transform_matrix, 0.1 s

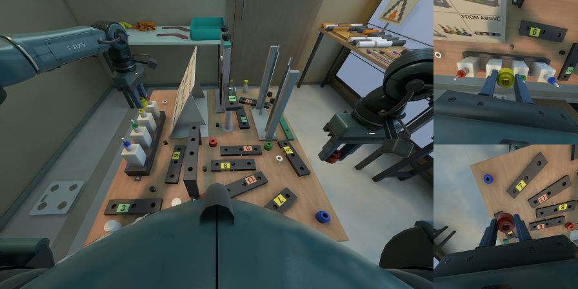R 335 -300 231, 1 0 -100, -1 100 0, 35. L 593 284 217, 0 -1 -100, -99 11 0, 35. Base. Head 0 50. Camera 106 0 547, 64 0 -77, 0 -100 0
right matrix: -1.000 -0.008 0.006 0.335 -0.008 1.000 0.004 -0.300 -0.006 0.004 -1.000 0.231; gripper: 0.035
left matrix: -0.105 -0.994 -0.005 0.593 -0.994 0.105 -0.010 0.284 0.011 0.003 -1.000 0.217; gripper: 0.035
base: 0.000 0.000 0.000
head: 0.001 0.873

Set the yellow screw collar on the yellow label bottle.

right matrix: -1.000 -0.008 0.006 0.336 -0.008 1.000 0.005 -0.300 -0.006 0.005 -1.000 0.230; gripper: 0.000
left matrix: -0.002 -1.000 0.006 0.621 -1.000 0.002 -0.011 0.312 0.011 -0.006 -1.000 0.220; gripper: 0.001
head: 0.001 0.872
